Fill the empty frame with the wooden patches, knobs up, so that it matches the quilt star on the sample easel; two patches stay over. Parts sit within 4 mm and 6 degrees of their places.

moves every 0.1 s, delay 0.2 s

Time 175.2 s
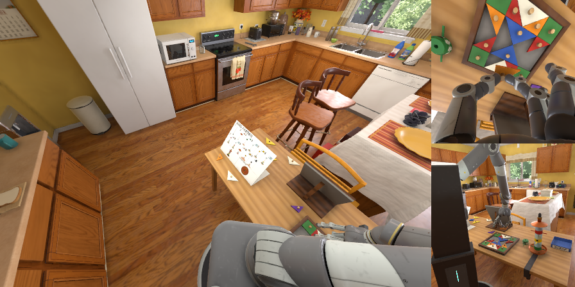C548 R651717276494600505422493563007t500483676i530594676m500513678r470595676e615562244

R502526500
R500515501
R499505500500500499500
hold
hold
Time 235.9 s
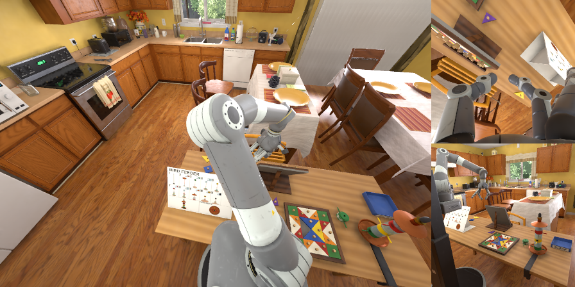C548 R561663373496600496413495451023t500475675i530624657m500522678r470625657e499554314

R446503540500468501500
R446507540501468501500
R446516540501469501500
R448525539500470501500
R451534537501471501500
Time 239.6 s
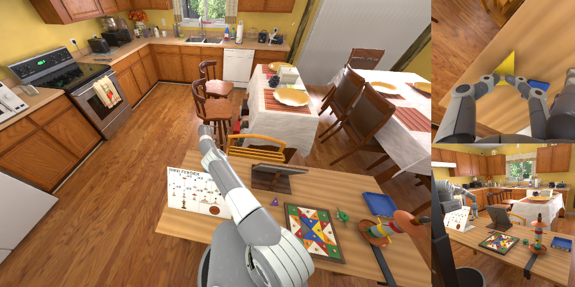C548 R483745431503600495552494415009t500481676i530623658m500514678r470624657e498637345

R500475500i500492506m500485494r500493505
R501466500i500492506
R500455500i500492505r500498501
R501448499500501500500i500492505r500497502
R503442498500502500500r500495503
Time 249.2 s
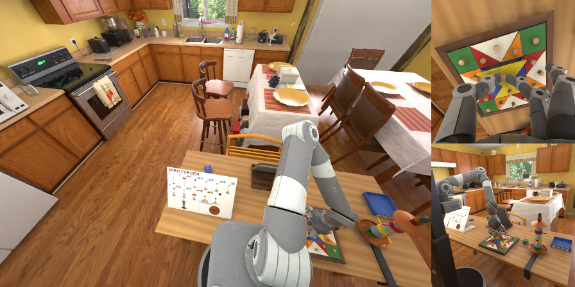C548 R632734300502600505549494587008t500484675i530594676m500515677r470597676e577599346

hold
hold
R499507500500501500500
R499513501500502500500
R500513501
R500509501
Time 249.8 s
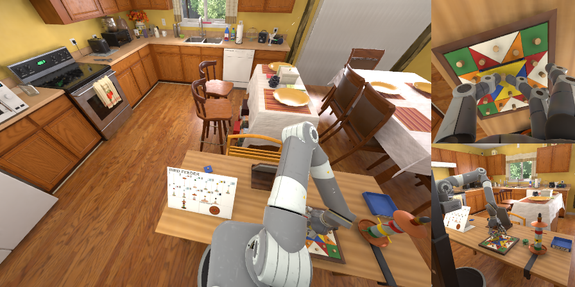C548 R632737300503600505549494587008t500484675i530594676m500515677r470597676e577600346

R500507500
R500506500
R500506500
R500505500
hold
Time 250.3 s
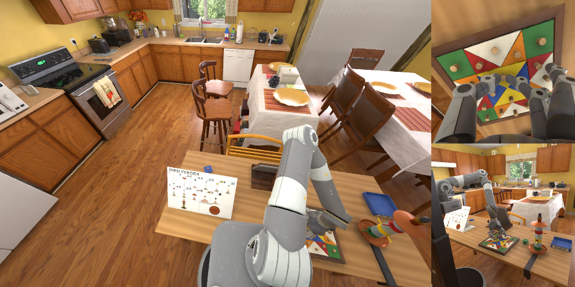C548 R632742300503600505550494587008t500484675i530594676m500515677r470597676e579604346

hold
Rt500507498m500488496
Rt500502499m500496499
Rt500499500m500501500
Rt500498500m500502500
Rt500497500m500503500
hold
Rt500497500i500502499r500502499
Rt500497500
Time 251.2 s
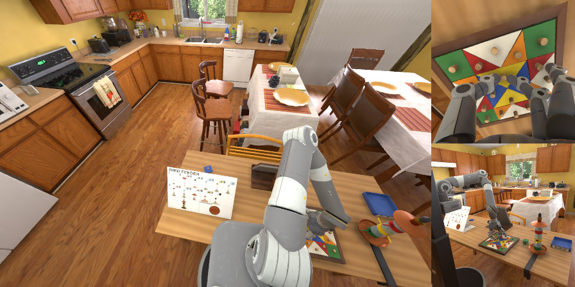C548 R632742300503600505550494587013t500482675i530594676m500518678r470597676e579605346

Rt500495500i500504498m500502500r500503498
R500494500t500494501i500514493r500514492
R500486500t500493501i500522488m500502500r500516490e495491500
R500476500t500497500i500520488m500502500r500519487e492483499
R499467500t500499500i500514489e488475498
R500461500t500501500r500509492e486470496
R500458500i500506494r500505495e485468494
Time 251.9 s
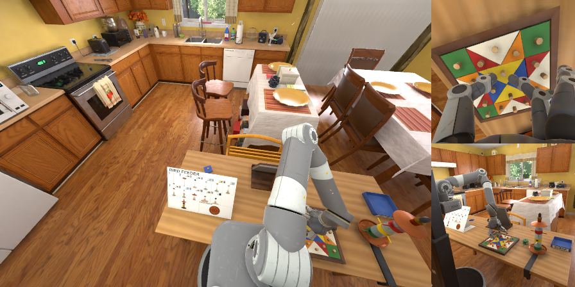C548 R632737300503600506550494587023t500475676i530616664m500521678r470614666e577600346

R500460500i500507494e485470494
R500464500e486474494
R500473499e489481495
R500483500i500504496
R500492500r500501500
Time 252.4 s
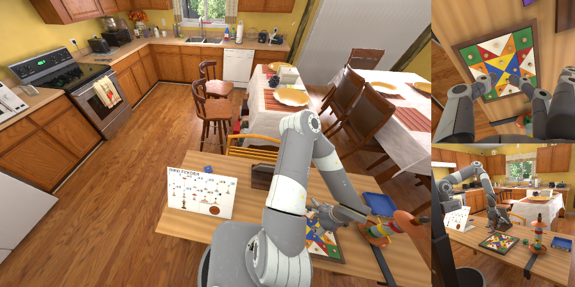C548 R632715300503600506550493587023t500475676i530621661m500522678r470624657e569584343

Ri500503497
Ri500503497
hold
hold
hold
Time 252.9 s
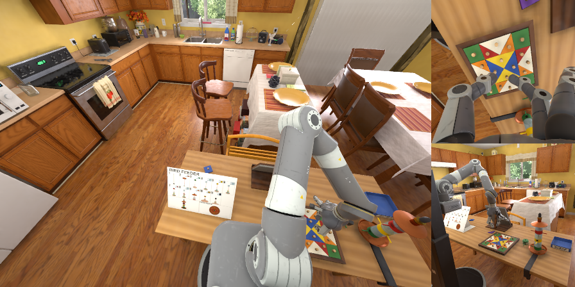C548 R632710300503600506550494587023t500475676i530621660m500522678r470625657e567580342

Ri500503497
hold
hold
Ri500503497
hold
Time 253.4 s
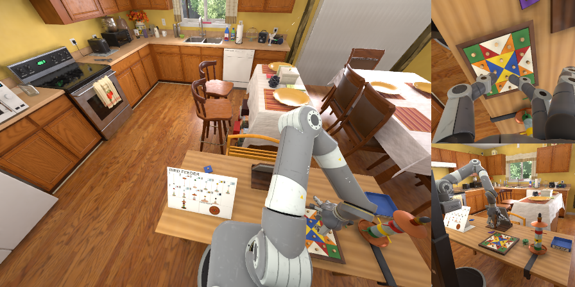C548 R632710300503600505550494587023t500475676i530620661m500522678r470625657e567580342

Ri500503497
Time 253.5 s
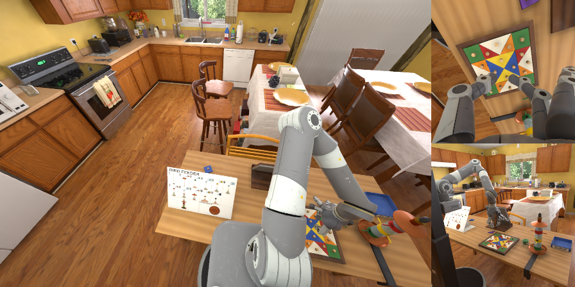C548 R632710300503600505550494587023t500475676i530620661m500522678r470625657e567580342

Ri500503497
Ri500506494
done
